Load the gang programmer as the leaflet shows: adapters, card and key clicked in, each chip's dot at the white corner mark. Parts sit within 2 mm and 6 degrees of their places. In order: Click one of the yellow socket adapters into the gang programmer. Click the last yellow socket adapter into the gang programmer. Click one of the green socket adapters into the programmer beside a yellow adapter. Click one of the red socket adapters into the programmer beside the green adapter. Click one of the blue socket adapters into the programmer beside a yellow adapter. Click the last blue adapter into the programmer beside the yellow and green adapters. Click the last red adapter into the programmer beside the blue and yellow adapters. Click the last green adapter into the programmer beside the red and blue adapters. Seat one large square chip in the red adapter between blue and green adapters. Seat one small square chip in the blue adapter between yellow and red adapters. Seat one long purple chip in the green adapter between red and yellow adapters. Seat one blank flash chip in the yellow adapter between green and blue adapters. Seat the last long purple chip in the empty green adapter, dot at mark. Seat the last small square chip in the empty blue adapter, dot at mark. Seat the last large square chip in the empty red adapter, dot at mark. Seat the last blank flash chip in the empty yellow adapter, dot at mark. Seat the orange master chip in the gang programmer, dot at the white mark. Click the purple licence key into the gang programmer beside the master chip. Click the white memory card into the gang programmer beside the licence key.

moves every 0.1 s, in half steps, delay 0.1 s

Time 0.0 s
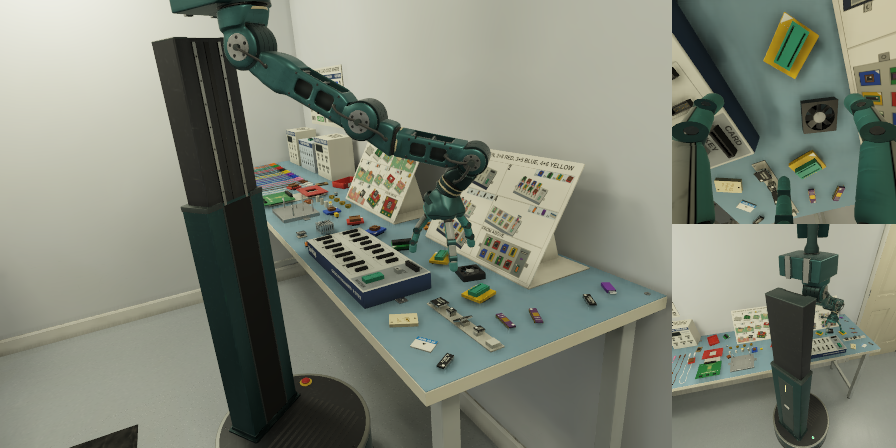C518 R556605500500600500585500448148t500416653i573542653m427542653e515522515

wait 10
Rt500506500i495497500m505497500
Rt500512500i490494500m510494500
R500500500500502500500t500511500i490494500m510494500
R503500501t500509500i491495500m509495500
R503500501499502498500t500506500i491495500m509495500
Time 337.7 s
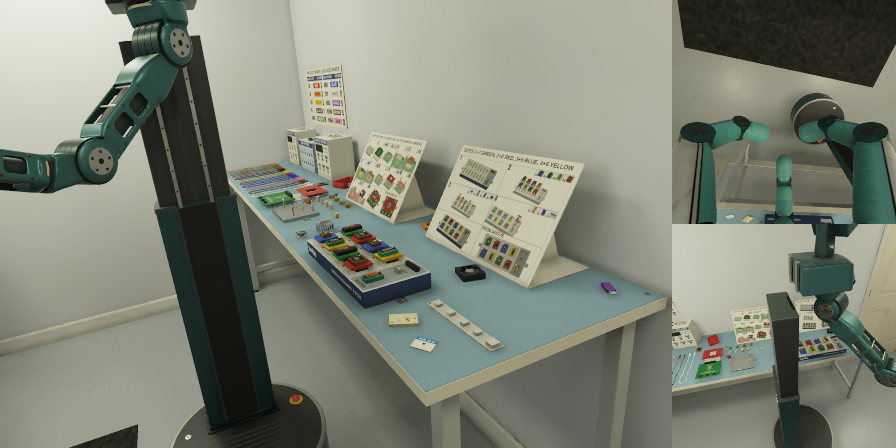C518 R343566396500600506498494600037t500473637i523514637m477514636e372522467

R377476547496540501500
R379476555496540501500
R387476558496538501500
R396478560496534501500
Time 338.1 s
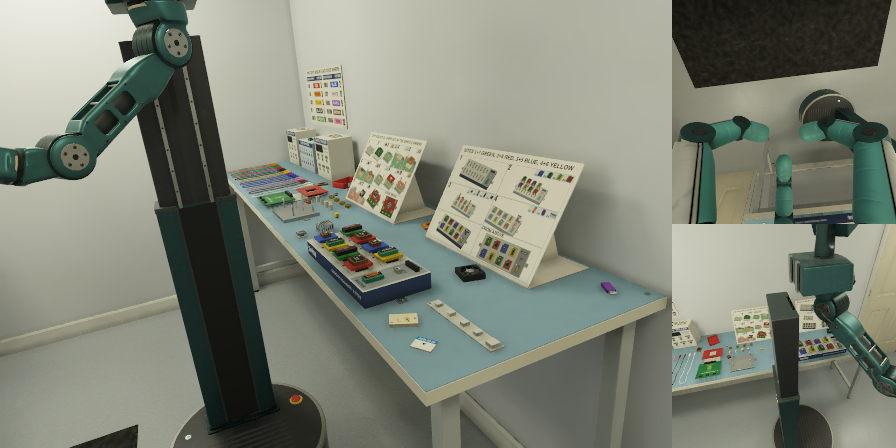C518 R316561407501600503529497596037t500473637i523514637m477514636e360519473

R415482555497528503500
R433484544499524503500
R457490530498516501500
R478496516500508500500
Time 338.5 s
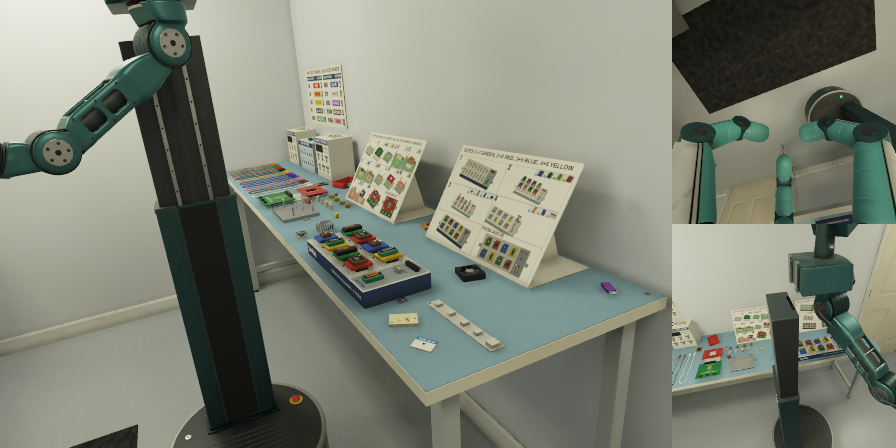C518 R296557419501600500550499587037t500473637i523514637m477514636e351517478

R492500507
hold
hold
hold
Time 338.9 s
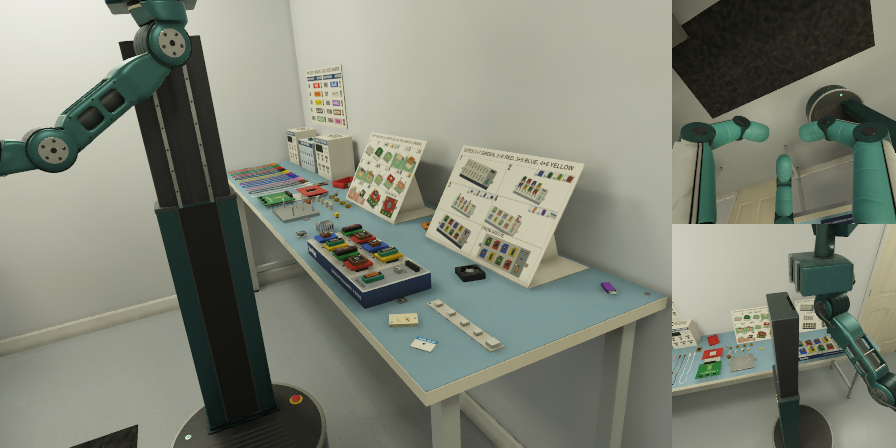C518 R293556421501600500553499585037t500473637i524514637m477514636e349516479

B502500507
B505500519
R503500497 B509500532
R506500494 B512500544
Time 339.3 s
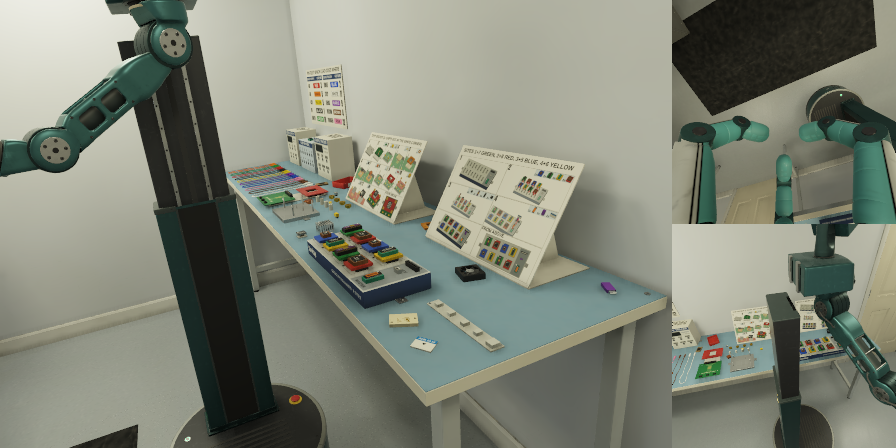C518 R298556417501600500550500587037t500473637i524514637m477514636e351516477

B515501555
R505500496 B517501563
B519501568
B520501572
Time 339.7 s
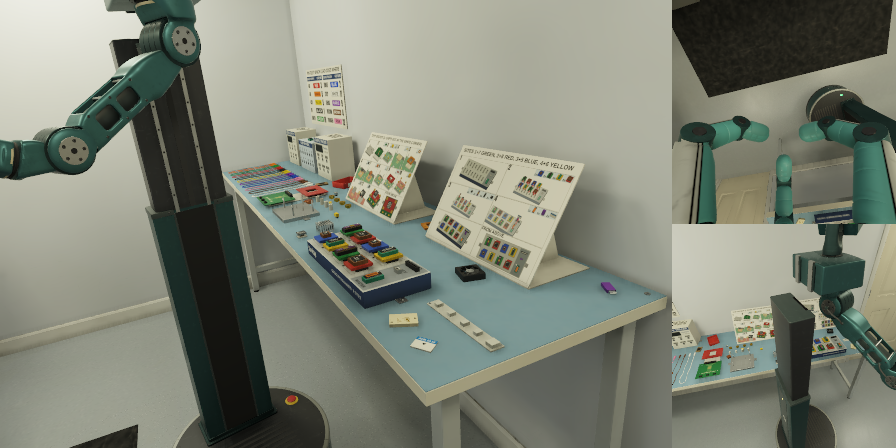C518 R326556395501600500534499594037t500473637i524514637m477514636e366516465

B521501575
R503500501 B521501574
B520501571
B518501565
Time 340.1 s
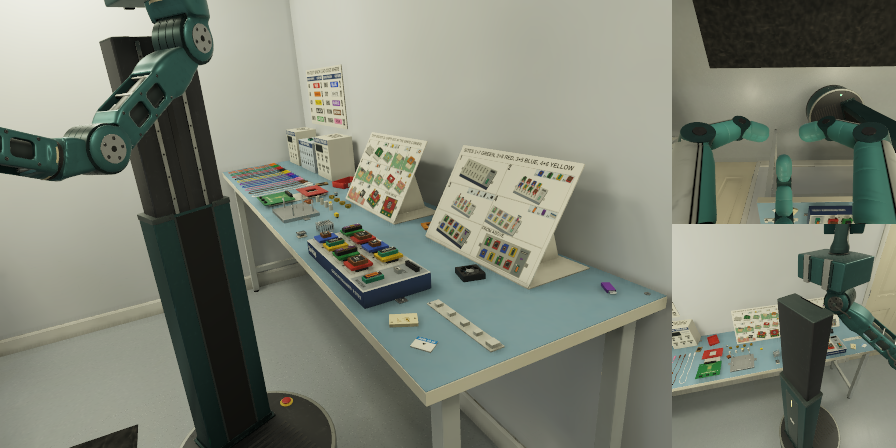C518 R366556375500600501512499599037t500473637i524514637m477514636e389516452

R499498503498500501500 B515501556
B513501546
B510501535
R494500502 B506501522
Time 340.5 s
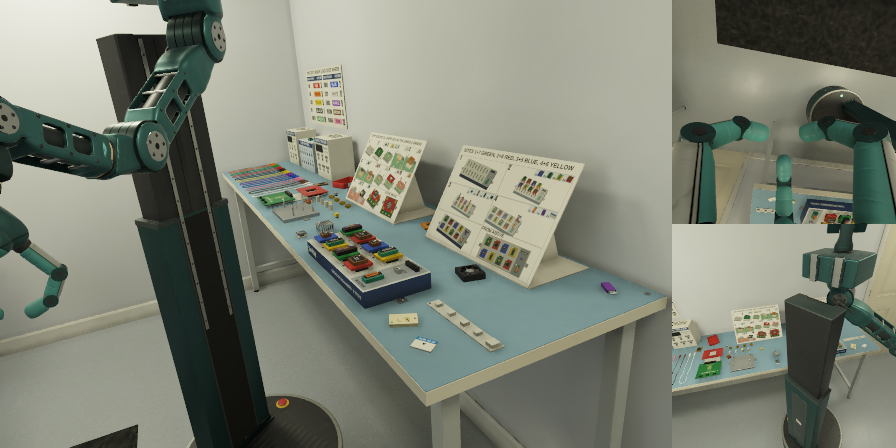C518 R397556367500600500496500600037t500473637i524514637m476514636e409517447

B502500510
R494500500 B502500505
B506500511
B511501522
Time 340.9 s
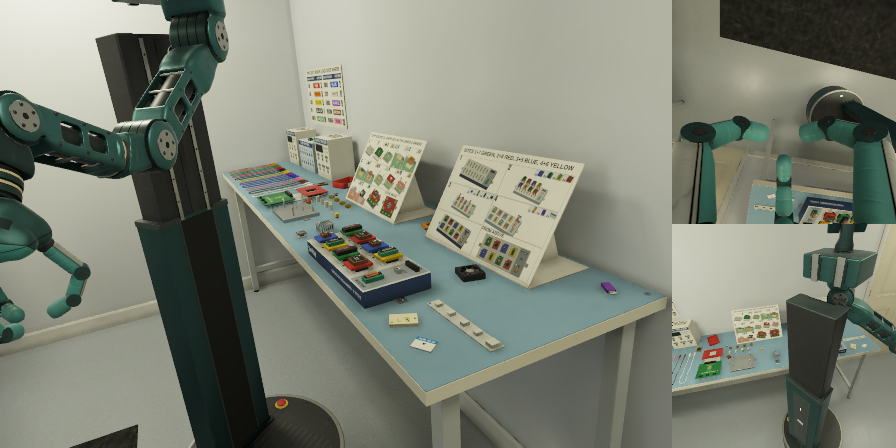C518 R403556366500600500492500600037t500473637i524514637m476514636e414517446

R508500499 B516501533
B520501541
R510502499 B524501548
B527502556
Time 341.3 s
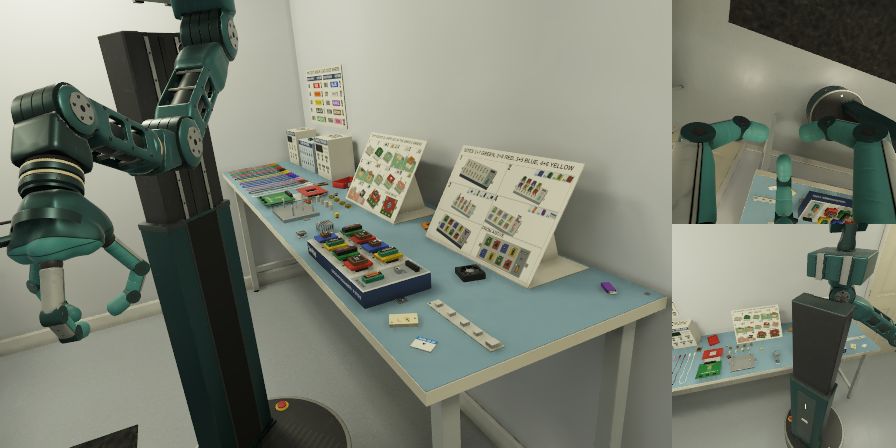C518 R427556362500600500481500598037t500473637i524514637m476514636e427517443

R503498501 B530502563
R503498501 B532502567
B535503571
B537503575
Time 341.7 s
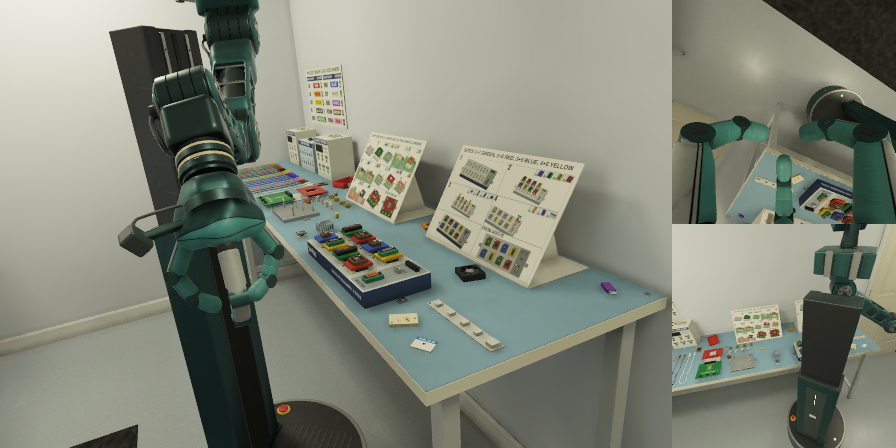C518 R472556362500600500462500593037t500473637i524514637m476514636e454516441

B538503577
B537503578
B537503578
B537503576
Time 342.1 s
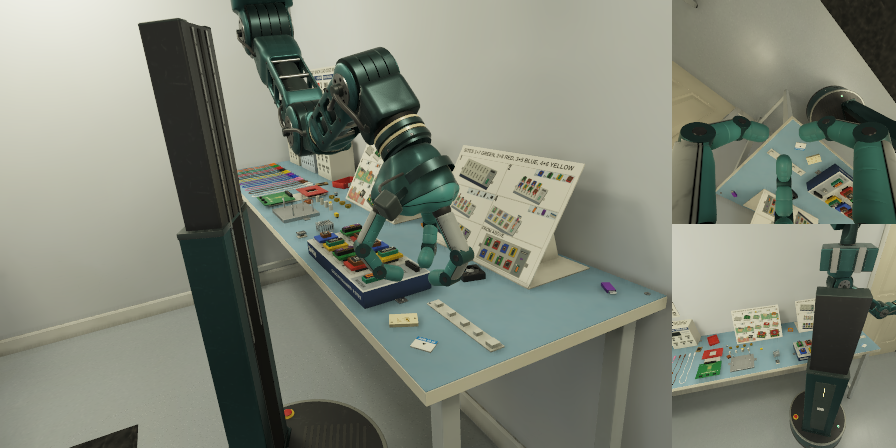C518 R526557374500600500441500581037t500473637i524514637m476514636e488516447

B535503573
B533503569
B531503563
B528502557
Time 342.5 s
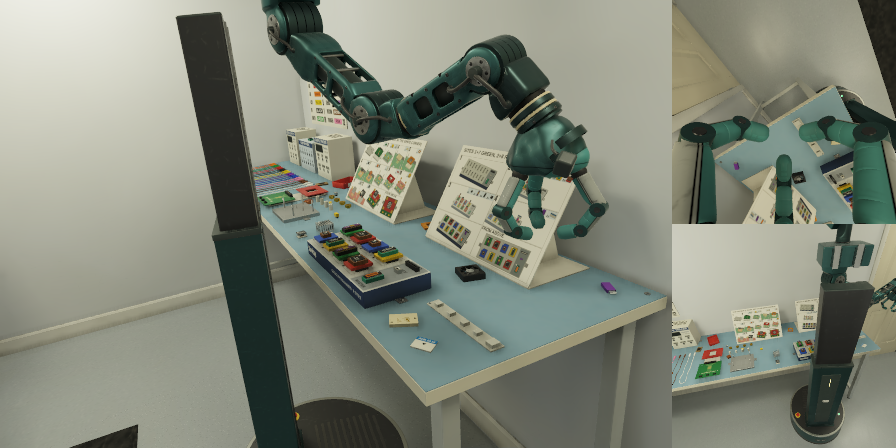C518 R571556397500600500424500565037t500473637i524514637m476514636e519516460

B525502550
B521502542
B516501534
R495500498 B512501525
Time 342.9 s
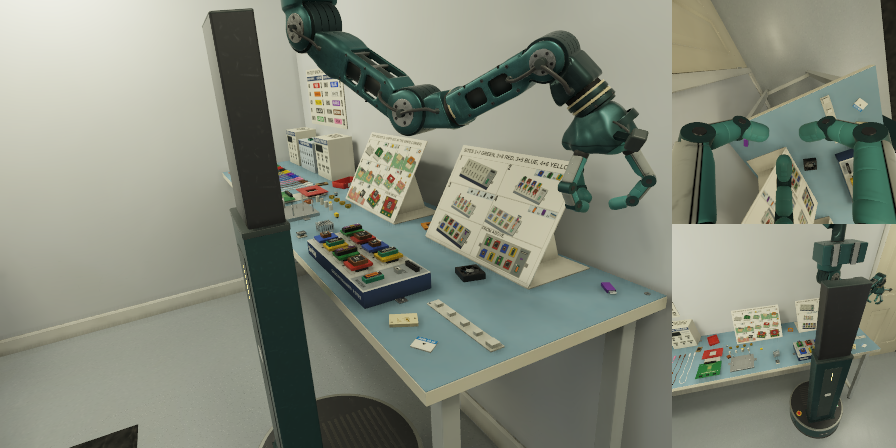C518 R598556418500600500415500553037t500473637i524514637m476514636e538516473

B508501517
R494498496 B503501508
hold
hold
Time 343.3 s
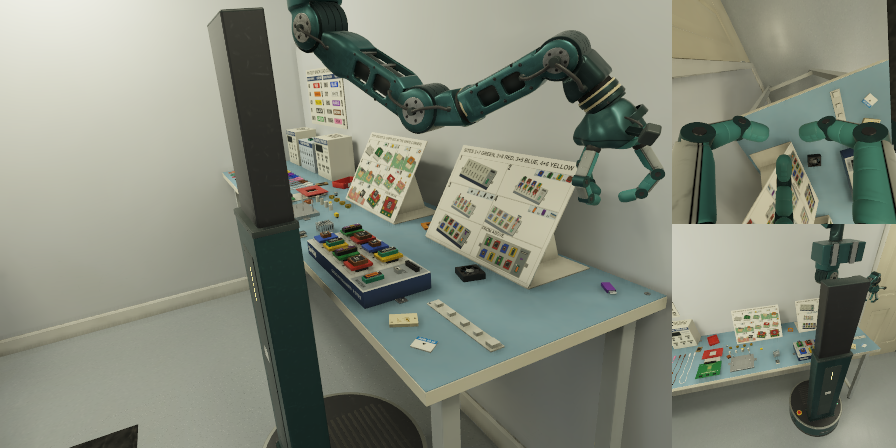C518 R603556423500600500414500550038t500473637i524514637m476514636e544517477

hold
hold
hold
hold
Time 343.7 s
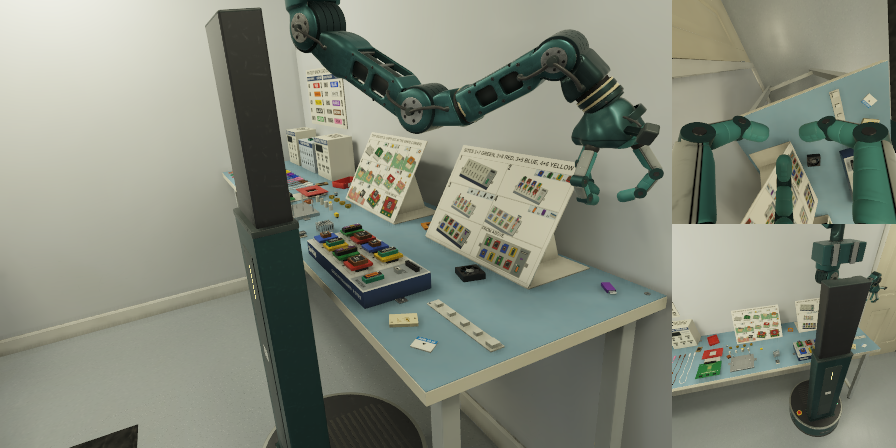C518 R603556423500600500413500550038t500473637i524514637m476514636e543516477

hold
hold
B500500500
R500504500
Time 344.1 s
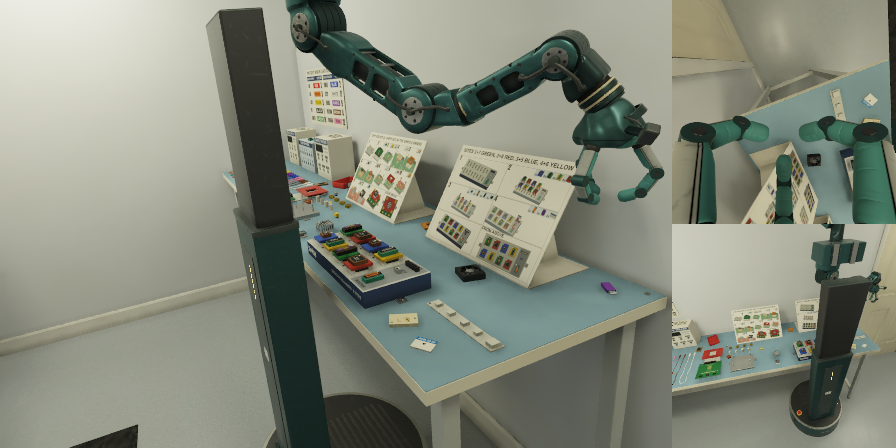C518 R603556423500600500413500550038t500473637i524514637m476514636e544516478

R501514502e500514500
R501526502e500528500
R500536500e500538500
R500542500e500542500
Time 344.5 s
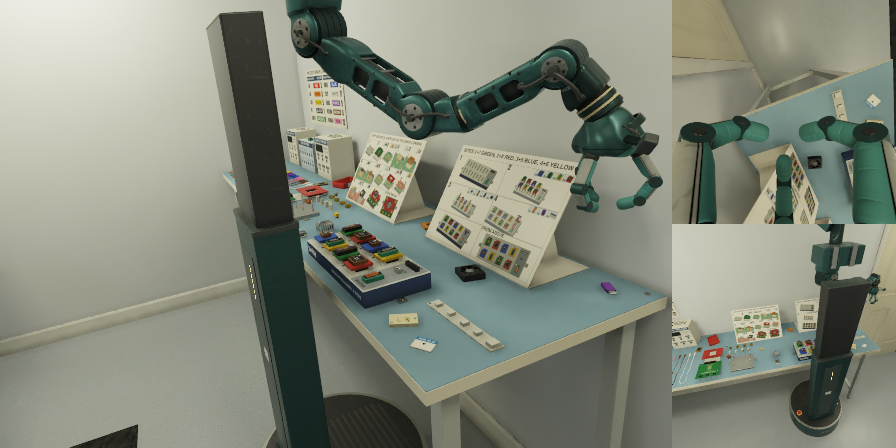C518 R603561424500600500413500550038t500473637i524514637m476514636e543520478

R500552500e498544501
R500548500e498542501
R500540500e500540500
R500538500e500540500
